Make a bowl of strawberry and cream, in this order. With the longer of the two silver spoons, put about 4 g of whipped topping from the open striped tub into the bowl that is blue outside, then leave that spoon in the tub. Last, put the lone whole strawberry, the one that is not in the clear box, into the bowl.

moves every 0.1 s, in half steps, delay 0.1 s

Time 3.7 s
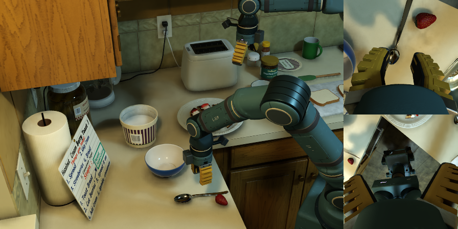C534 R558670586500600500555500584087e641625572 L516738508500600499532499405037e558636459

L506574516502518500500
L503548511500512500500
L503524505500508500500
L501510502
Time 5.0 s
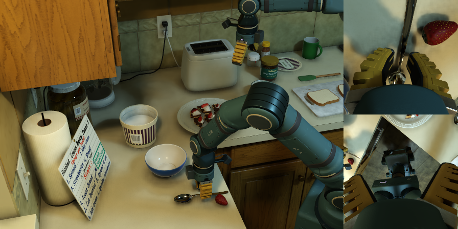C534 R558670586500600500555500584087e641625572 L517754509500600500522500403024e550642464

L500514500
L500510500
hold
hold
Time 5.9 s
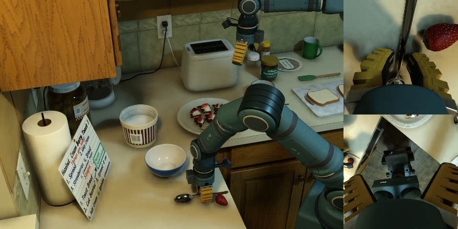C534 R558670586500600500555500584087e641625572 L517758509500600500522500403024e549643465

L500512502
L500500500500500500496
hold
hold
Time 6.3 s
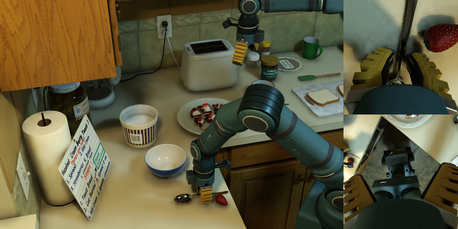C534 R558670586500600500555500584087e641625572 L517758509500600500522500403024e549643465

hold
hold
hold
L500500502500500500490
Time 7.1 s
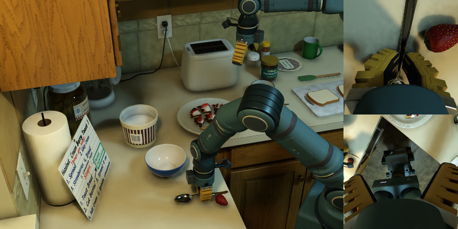C534 R558670586500600500555500584087e641625572 L517757509500600500522500403005e549643465

hold
L500502500
hold
hold
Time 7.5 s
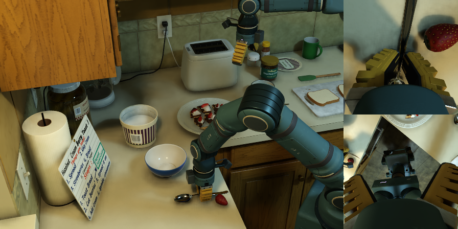C534 R558670586500600500555500584087e641625572 L517757509500600500522500403005e549643465

L500492500
L500480500
L497456505502496499500
L491436510507490498500
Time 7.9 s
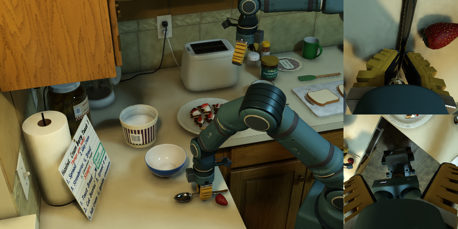C534 R558670586500600500555500584087e641625572 L517753509500600500523500403005e551641464

L482426522511478497500
L476426531516470496500
L471428540517466496500
L471432540517466496500
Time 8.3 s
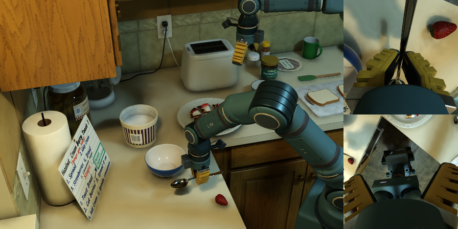C534 R558670586500600500555500584087e641625572 L513738515501599510541509409005e556637459

L469438542517464496500
L469448542517466496500
L466454545519464497500
L468462545519466497500
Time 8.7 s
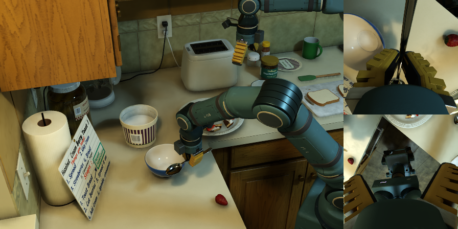C534 R558670586500600500555500584087e641625572 L506727524500597523562518424005e557637459

L467466547520464495500
L467470547518464494500
L465474547517466496500
L463476548517466496500
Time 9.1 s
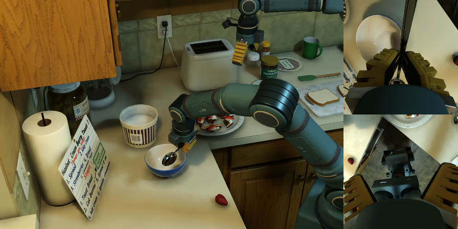C534 R558670586500600500555500584087e641625572 L499720533496594535580524444005e555638462

L463478546519464497500
L465480547519464497500
L465480547517466496500
L467480547517466496500
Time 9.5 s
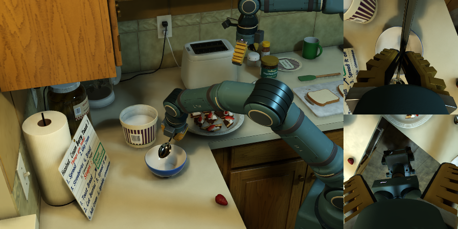C534 R558670586500600500555500584087e641625572 L492716543489589545591527469005e553640466

L465480549519464497500
L465480547519464497500
L465480549517466496500
L465480547517466496500
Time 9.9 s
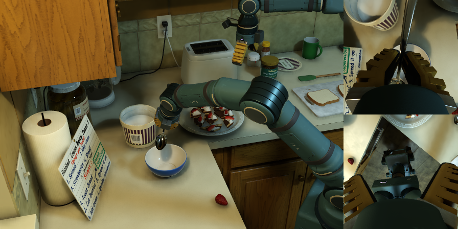C534 R558670586500600500555500584087e641625572 L485712553480583552596526496005e551642472

L465480549517464496500
L465480547517464496500
L465478549519464497500
L465480547519466499500
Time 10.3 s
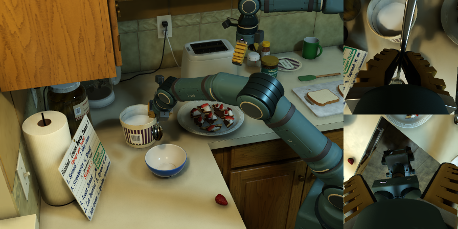C534 R558670586500600500555500584087e641625572 L477708563468577556595522524005e551643480

L465480547517466498500
L465480547517466496500
L462482550517464496500
L459486554517464496500
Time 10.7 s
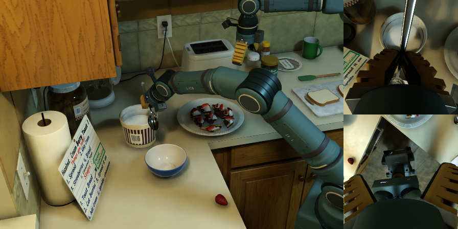C534 R558670586500600500555500584087e641625572 L470704573457571555586515549005e551646491

L456492561519464497500
L450500568519466497500
L444514574517468498500
L440520580515470498500
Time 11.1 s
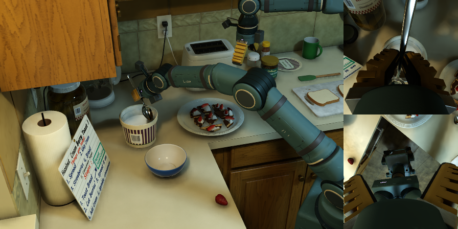C534 R558670586500600500555500584087e641625572 L460703586445566552572505569005e551657508

L455520563511478499500
L471514542508486500500
L485506517504492499500
hold
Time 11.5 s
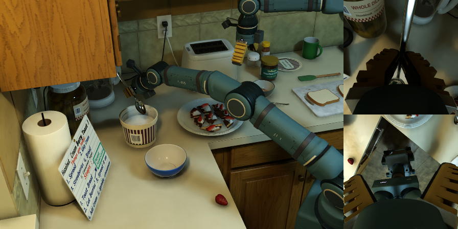C534 R558670586500600500555500584087e641625572 L453706596440563550564500577005e548673518

L498500500500500500500
hold
hold
L500506500
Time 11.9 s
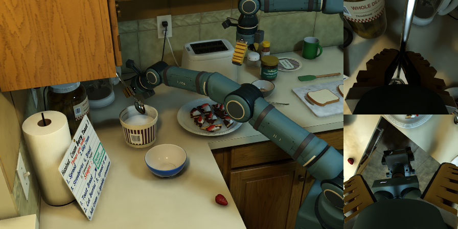C534 R558670586500600500555500584087e641625572 L453707596440563550564500577005e548674518

L500514500
L500526500
L500536500498500500500
L500542502
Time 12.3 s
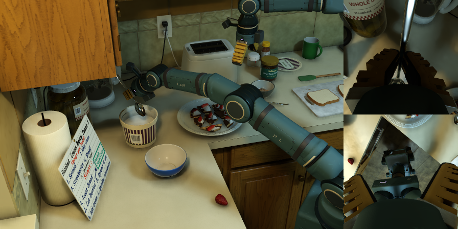C534 R558670586500600500555500584087e641625572 L453711596440563549564500577005e548674519

L500544502
L500546502499500498500
L502546500
L509550496
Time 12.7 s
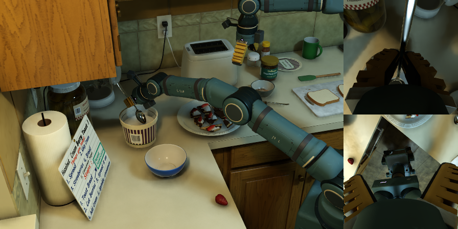C534 R558670586500600500555500584087e641625572 L453719596441564549564500577005e547677519

L515550489
L518546488498500500500
L513538489497500497500
L505530495494500492500
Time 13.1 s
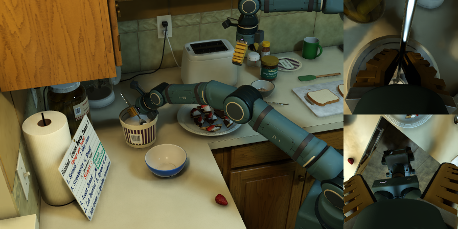C534 R558670586500600500555500584087e641625572 L456730594441565548564500577005e548675519

L499518498492500490500
L494510499489500487500
L492502498489500487500
L495496497490500489500
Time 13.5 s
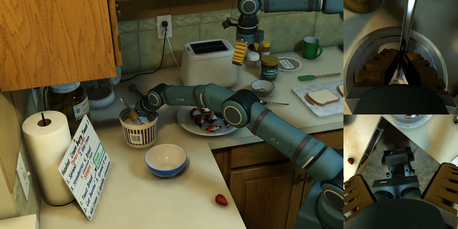C534 R558670586500600500555500584087e641625572 L455732594447573543564500577005e546682520

L499490498494500492500
L500486500497500495500
L500482500499500498500
L500480502500500500500
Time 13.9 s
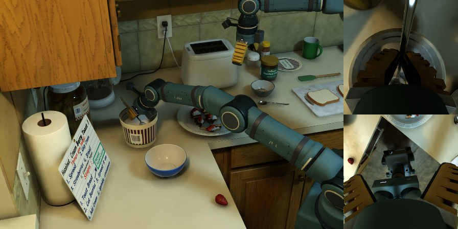C534 R558670586500600500555500584087e641625572 L455730594450576541564500577005e545685521

L500476502501500502500
L501470502503500505500
L502464500505500505500
L502454499505500505500
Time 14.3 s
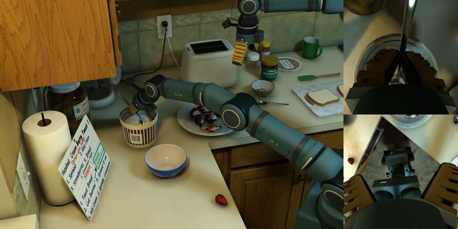C534 R558670586500600500555500584087e641625572 L455724594448574542564500577005e546681520

L500444498505500505500
L503438497505500505500
L504438493505500505500
L514454479506498508500
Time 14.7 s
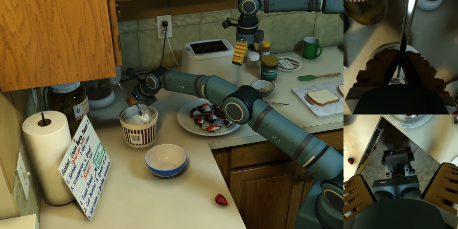C534 R558670586500600500555500584087e641625572 L456713593445571545564500577005e548673518

L523470465508498510500
L534482449507498512500
L541488436509498513500
L548494424511498515500
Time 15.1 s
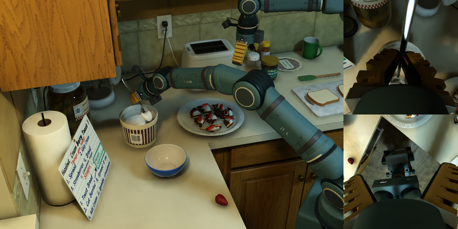C534 R558670586500600500555500584087e641625572 L462708584439563548562501578005e555654509

L551500420512498518500
L554504419513496520500
L553508421517496521500
L548510424519496523500e526460455
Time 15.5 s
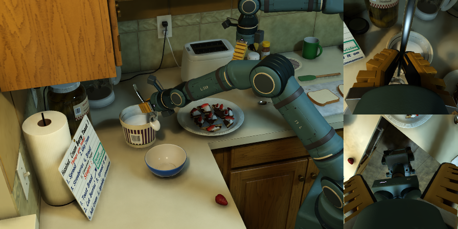C534 R558670586500600500555500584087e641625572 L472708568430548553561501580005e564639499

L546512423520494528500e515470458
L545514427519494530500e508482469
L544514431521494530500e501492480
L541514438521496530500
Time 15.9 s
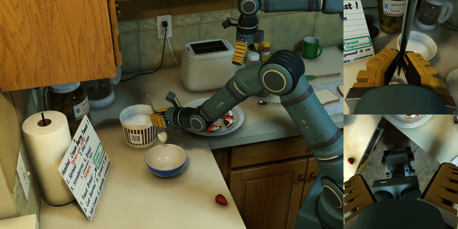C534 R558670586500600500555500584087e641626572 L482710552421525555557501582005e566635492

L538514441522496528500
L535514443520496526500
L525510457515496520500
L515508473509498515500
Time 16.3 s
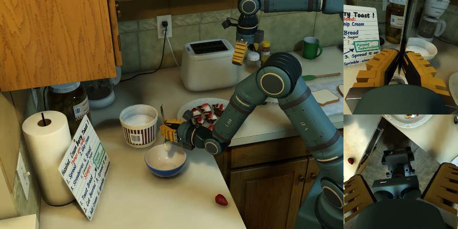C534 R558670586500600500555500584087e641626572 L489712541416504555555500584005e563636491

L507504489
L502500499501500502500
L500500500
hold
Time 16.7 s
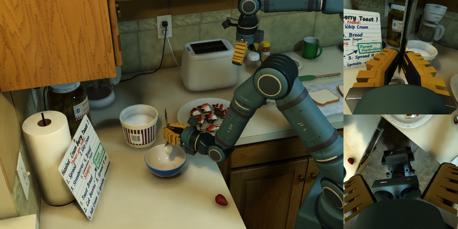C534 R558670586500600500555500584087e641626572 L490713540416500555555500584005e563637492

hold
hold
hold
hold
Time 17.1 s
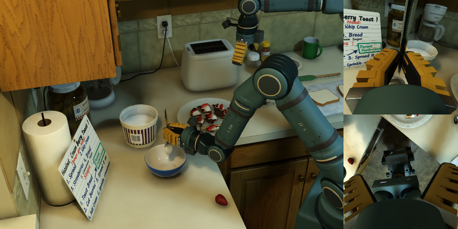C534 R558670586500600500555500584087e641626572 L490713540416500555555500584005e562637492

hold
hold
L517376490516500525500
L534252480531500547500
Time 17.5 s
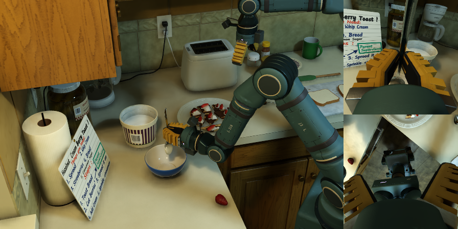C534 R557670586500600500555500584087e641626572 L491706539416494555555501584005e565635489

L547180471540500560500
L547188469542500562500
L516384487516500527500e532484455
L480622513485500480500e470516562
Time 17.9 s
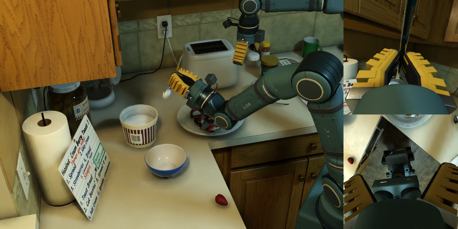C534 R558670585500600500555500584087e641625572 L498654534425455549554500584005e581623464

L457786530464500447500e419550640
L451818531460500438500e401582654
L476666512478500465500
L515426491510500511500
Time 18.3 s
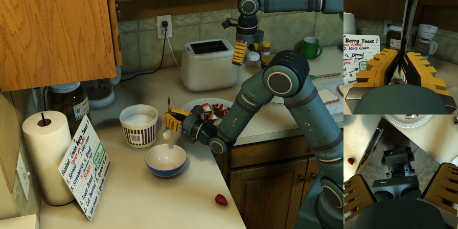C534 R557670586500600500555500584087e641626572 L490706539417492555555501584005e565635489

L541234475531500547500
R507496496 L552180468540500562500
L530286479528500544500
L491532504497500495500
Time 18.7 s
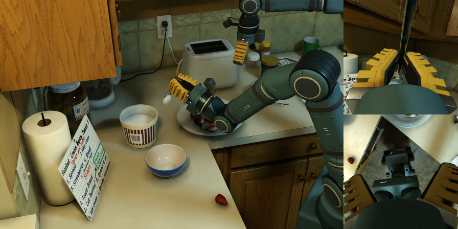C534 R558670585500600500555500584087e641626572 L498654534425455549555500584005e581623464

L464736526470500455500e437536618
R499502504 L452818533460500440500e405570662
L464748522469500453500e421570624
L499518498497500495500e497504505
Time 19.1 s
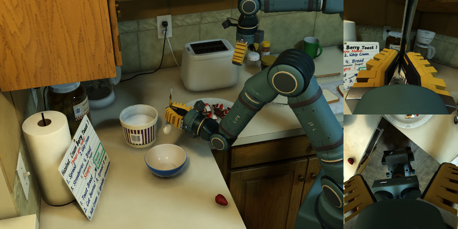C534 R558670586500600500555500584087e641625572 L491704539417491555555501584005e565634489

L532298479524500535500e569438398
L551184470539500557500e599422346
R503498497 L545210470537500557500
L506432493510500517500
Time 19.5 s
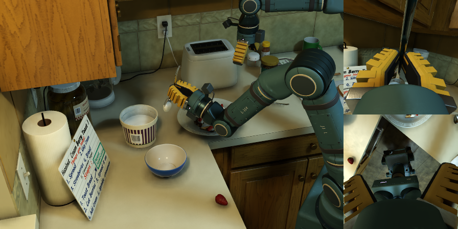C534 R559670586500600500555500584087e641625572 L498656535425457549555500584005e580623465

L471668517479500470500
R499502504 L455802532463500443500e412558651
L455800530461498441500e406582649
L485620509484498475500e464534559
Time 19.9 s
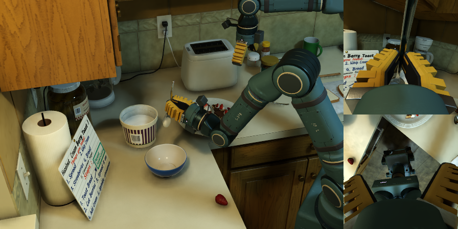C534 R558670586500600500555500584087e641625572 L491701539417489555555500584005e567633488

R500498498 L520376487515500522500e545460435
L544212472534502552500e594420357
R505496495 L552174468542500562500
L523334483522500535500
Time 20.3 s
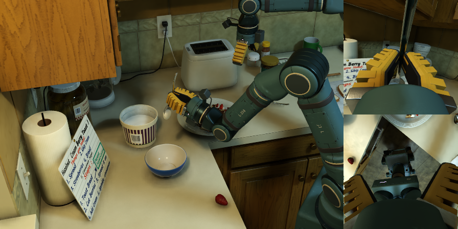C534 R559669585500600500555500584087e641625572 L498660535424459550555500584005e579623467

L483588508489500485500
R497502503 L460764529467500452500
L452814533460500440500e404576659
L471706517474500458500
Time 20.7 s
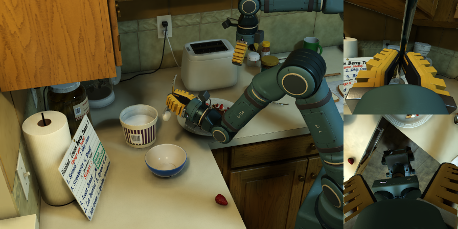C534 R558670586500600500555500584087e641625572 L492695539418485555555500583005e568631485

L506470493503498503500
L537268476528500542500
R507496496 L552182468539500559500
L539246475532500552500
